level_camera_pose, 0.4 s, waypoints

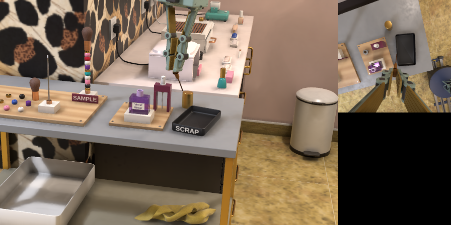R 35 430 1526, -8 99 -9, 82 1 -57, 11. Camera 1424, 2 35 93, 100 -4 0
R509607631492599491582501443011

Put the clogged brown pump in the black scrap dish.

R520625627517593533589500454000
